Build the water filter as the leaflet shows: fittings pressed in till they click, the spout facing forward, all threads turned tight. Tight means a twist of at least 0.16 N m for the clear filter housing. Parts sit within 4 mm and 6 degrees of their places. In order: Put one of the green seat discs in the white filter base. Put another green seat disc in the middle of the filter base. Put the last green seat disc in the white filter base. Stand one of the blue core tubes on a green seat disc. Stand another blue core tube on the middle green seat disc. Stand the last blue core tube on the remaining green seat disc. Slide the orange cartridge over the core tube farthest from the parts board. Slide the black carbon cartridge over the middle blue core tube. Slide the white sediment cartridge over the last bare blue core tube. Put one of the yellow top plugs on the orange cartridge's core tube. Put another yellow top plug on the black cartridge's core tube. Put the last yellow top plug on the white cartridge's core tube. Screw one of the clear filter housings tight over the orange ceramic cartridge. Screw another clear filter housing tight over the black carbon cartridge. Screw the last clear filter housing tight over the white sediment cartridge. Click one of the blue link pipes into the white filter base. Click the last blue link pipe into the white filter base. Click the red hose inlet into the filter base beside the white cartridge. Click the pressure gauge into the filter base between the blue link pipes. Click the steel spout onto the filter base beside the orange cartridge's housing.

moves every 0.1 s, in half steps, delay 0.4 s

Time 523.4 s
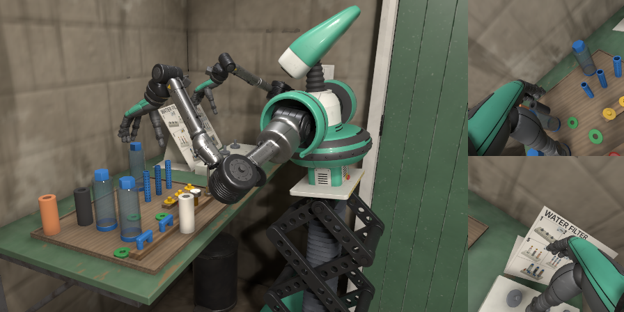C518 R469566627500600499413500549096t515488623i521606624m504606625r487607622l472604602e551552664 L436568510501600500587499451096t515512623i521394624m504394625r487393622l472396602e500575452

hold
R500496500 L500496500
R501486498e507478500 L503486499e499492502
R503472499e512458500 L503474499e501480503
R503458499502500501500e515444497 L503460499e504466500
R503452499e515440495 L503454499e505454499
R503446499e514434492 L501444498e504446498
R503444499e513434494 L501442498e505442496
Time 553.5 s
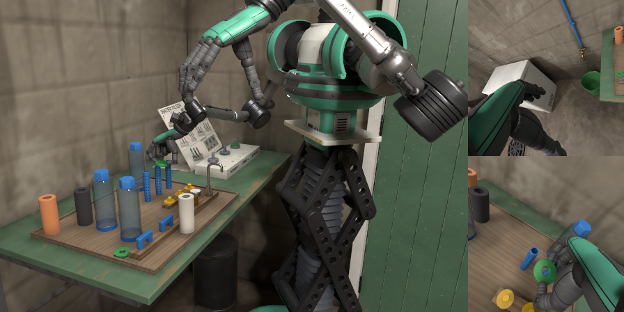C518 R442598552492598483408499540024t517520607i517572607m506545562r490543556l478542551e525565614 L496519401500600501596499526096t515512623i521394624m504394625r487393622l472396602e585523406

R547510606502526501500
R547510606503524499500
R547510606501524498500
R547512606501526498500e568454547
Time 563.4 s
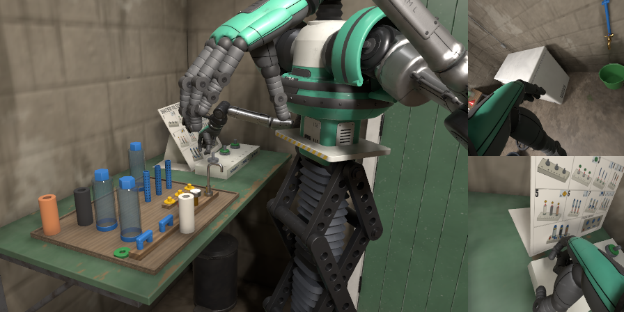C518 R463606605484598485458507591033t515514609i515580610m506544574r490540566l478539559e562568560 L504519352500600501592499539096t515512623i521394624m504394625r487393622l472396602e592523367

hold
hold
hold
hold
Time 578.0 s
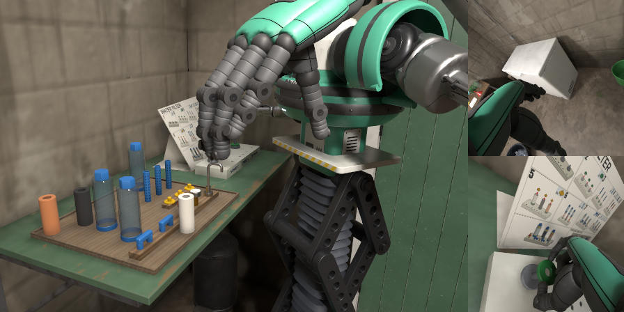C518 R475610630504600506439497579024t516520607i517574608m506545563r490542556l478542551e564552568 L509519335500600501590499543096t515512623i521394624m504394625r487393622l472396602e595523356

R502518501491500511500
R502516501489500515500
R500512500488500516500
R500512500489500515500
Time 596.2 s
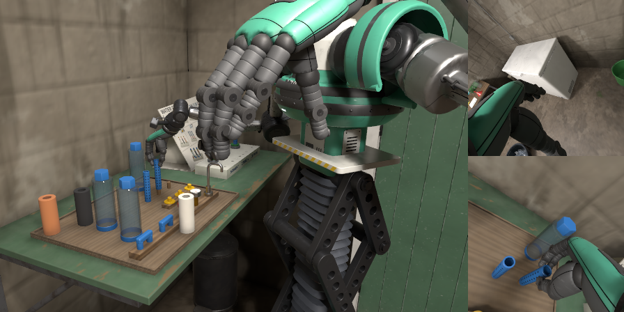C518 R432596557498600499416499555014t516532624i524561625m506561625r490540561l479540555e537566562 L509519335500600501590499543096t515512623i521394624m504394625r487393622l472396602e595523356

R557486601501514498500t500512497
R557486601501516498500t500513496i499494498m500493497r499501499l500501499
R555486600503516499500l500501499
R554486601502516501500r500502499
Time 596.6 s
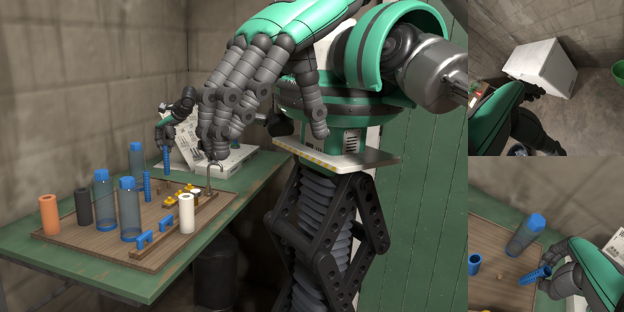C518 R441587573498600499421499561014t515532624i524561625m506561625r490540558l479540553e546562565 L509518335500600501590499543096t515512623i521394624m504394625r487393622l472396602e595523356

R556488602500516500500
R559488602501514498500
R557486601503514499500e523480511
R555486600503516499500
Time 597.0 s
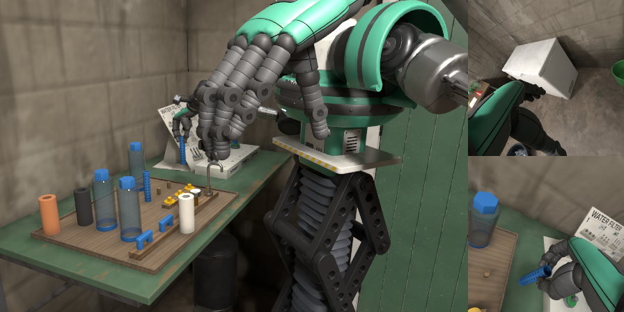C518 R452584593498600500428499569013t515532624i524561625m507561625r490541557l478541551e554560565 L509519335500600501590499543096t515512623i521394624m504394625r487393622l472396602e595523356

R555486600500516500500
R556486602500516500500
R556486602502514501500
R557488601503514499500
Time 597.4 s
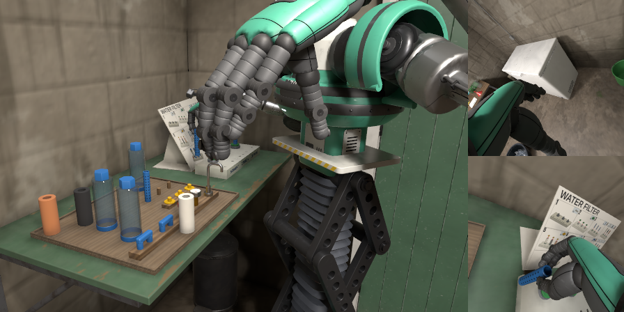C518 R464582614498600500436498576013t515532624i524561625m507561625r490542556l478542551e559556567 L509519335500600501590499543096t515512623i521394624m504394625r487393622l472396602e595523356

R556490598503516499500
R552500593501516498500
R546510583501512498500
R533520559502508501500
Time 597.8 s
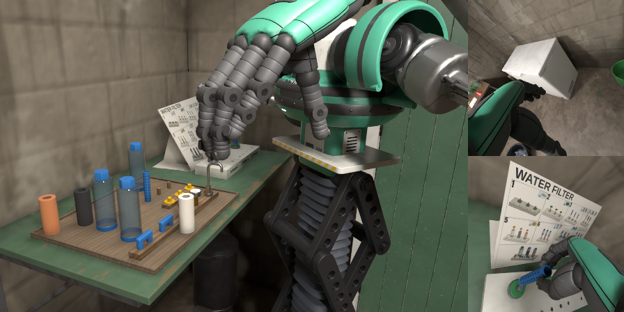C518 R475579636498600500444499583013t515532624i524561625m507561625r490542556l478542551e560553570 L509519335500600501590499543096t515512623i521394624m504394625r487393622l472396602e595523356

R521522535502506501500
R509516517
hold
hold
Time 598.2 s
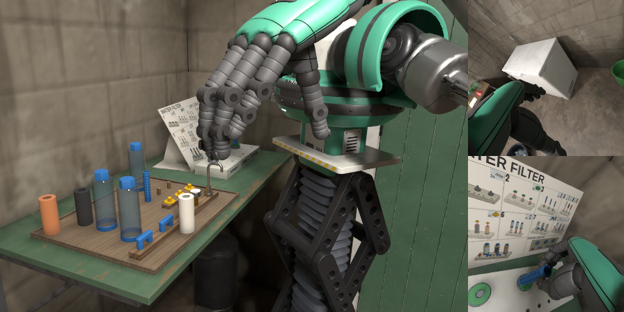C518 R485579654499600500452499588013t515532624i524561625m507561625r490542556l478542551e558550574 L509519335500600501590499543096t515512623i521394624m504394625r487393622l472396602e595523356

hold
hold
R503506499503500499500
R504512498504500500500
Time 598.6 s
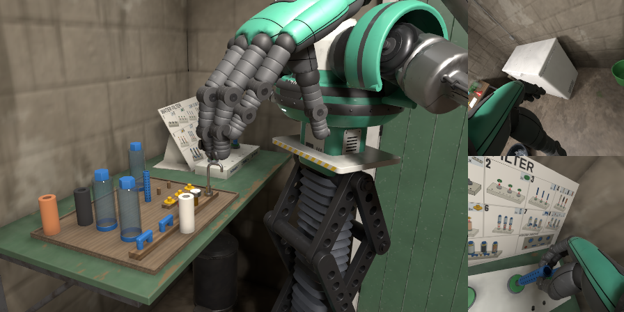C518 R486582658498600501454498589013t515532624i524561625m507561625r490542556l478542551e557550574 L509519335500600501590499543096t515512623i521394624m504394625r487393622l472396602e595523356

R504518498504500500500
R501520498503500502500
R500524500
R500526500
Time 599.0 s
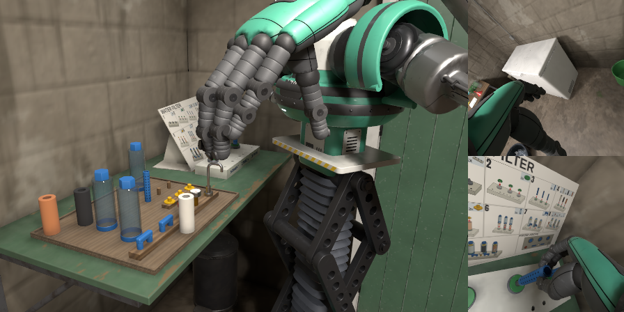C518 R487583658498600502454497589013t515532624i524561625m507561625r490542556l478542551e558551573 L509519335500600501590499543096t515512623i521394624m504394625r487393622l472396602e595523356

R502524501
R502520501
R500512500
hold
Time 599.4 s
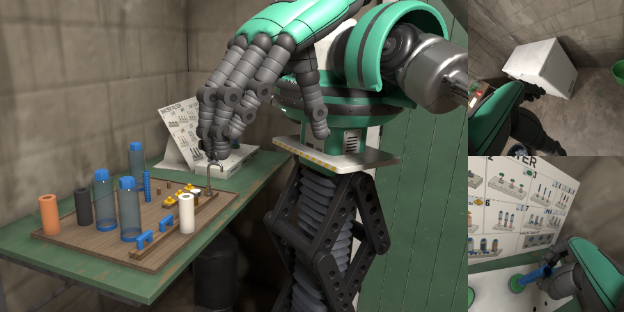C518 R487587658497600504454495589013t515532624i524561625m507561625r490542556l478542551e558552572 L509519335500600501590499543096t515512623i521394624m504394625r487393622l472396602e595523356

hold
hold
Rt501509498i499496499m499495498
R499500502t500503499i500499499m500498499
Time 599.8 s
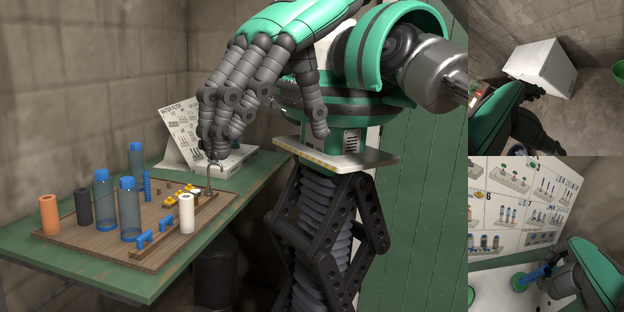C518 R487591658497600504454495589013t515532624i524561625m507561625r490542556l478542551e557553571 L509519335500600501590499543096t515512623i521394624m504394625r487393622l472396602e595523356

Rt500499500i500501500m500501500
R499498502t500499500i500501500
R500490500t500498500i500502500m500502500
R500480500t500498500i500503500m500503500
R500468500t500495500i500505500m500507500r500499501l500499501
R498458496t500497500i500503500m500504500r500497503l501498503
